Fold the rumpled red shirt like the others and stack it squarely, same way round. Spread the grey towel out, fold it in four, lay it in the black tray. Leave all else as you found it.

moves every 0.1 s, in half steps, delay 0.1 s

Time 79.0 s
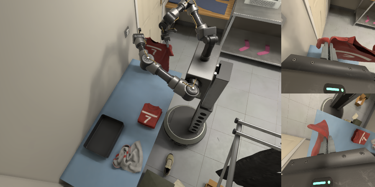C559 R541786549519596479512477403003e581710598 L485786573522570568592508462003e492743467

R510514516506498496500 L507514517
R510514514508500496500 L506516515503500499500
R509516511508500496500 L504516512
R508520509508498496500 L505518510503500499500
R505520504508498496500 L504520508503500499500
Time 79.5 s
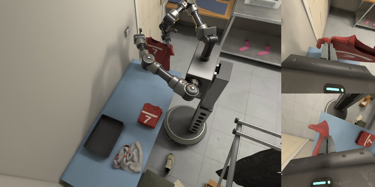C559 R543790553522596484512482402003e581710597 L486790578523568570592508463003e494746470

R504522501508500496500 L501522503
R499524496506502500500 L496524494
R495526490 L494526487
R490528478501502503500 L490530480499498502500
R489532471501502503500 L489532471
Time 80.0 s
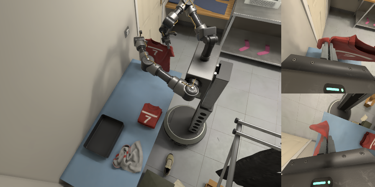C559 R543796553523597490512487402003e576712596 L486796578523567571592508463003e492751469

R485536463501502503500 L483536463
R482538458501502503500 L482538458497500501500
R479540455501502503500e455516477 L481538456
R482540454503502505500e455518477 L481540456497500501500
R483540456e454530480 L481542456499498502500
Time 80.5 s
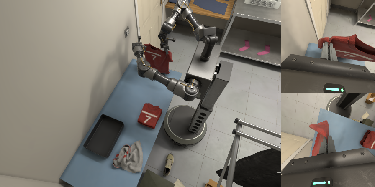C559 R539805543522597491510488401003e566716593 L482805569521568570592509463003e485756460

R483540456501502504500 L482542458
R482542458499504504500 L482542458499500502500
R480542458501502504500 L480542458499500504500
R480544458501502504500 L480544458
R482544454500502506500 L481546456499498502500
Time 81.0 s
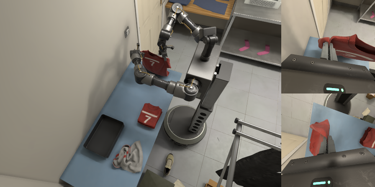C559 R535816533518598491509490401003e555724587 L477816558520569570592511463003e479763449

R480546453 L480546453499498502500
R480546453499502504500 L480546453
R480546453499502504500 L480548453499498502500
R480546453500502506500 L480546453
R482546454 L480546453499498502500
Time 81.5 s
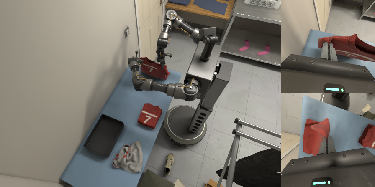C559 R530828521515599491508490401003e544733578 L472828547518570570593512464003e475771438

R480544451501502504500e464530456 L480546453501500504500
R480544453501502504500e468528458 L480544453
R482544454500502506500 L480544453501498503500
R481542456 L479544455499498502500
R481540456499500504500 L481542456499498502500
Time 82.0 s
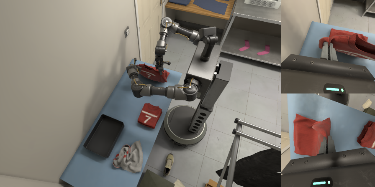C559 R524840509510599491507490401003e535742567 L467839535516570570593514465003e474777427

R482538458498502506500 L482538458499498502500
R484538459498502506500 L482538458499498504500
R484536459496502505500 L482534460
R482534460496502507500 L483534461
R483532463496504507500 L483536461501498503500
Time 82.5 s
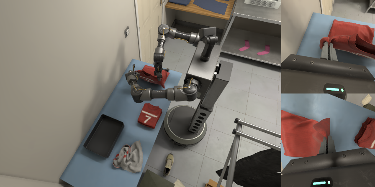C559 R520849498507599489506489401003e529752558 L462849524513571569593516466003e473782419

R483532461496502507500e489526469 L483534463
R485532463496502507500e491526470 L485532463501498503500
R487530464496502505500 L484530465499498502500
R486528466494502504500e495542484 L486530466e500508487
R485528468494502504500e497552489 L485528468499500504500e506520477
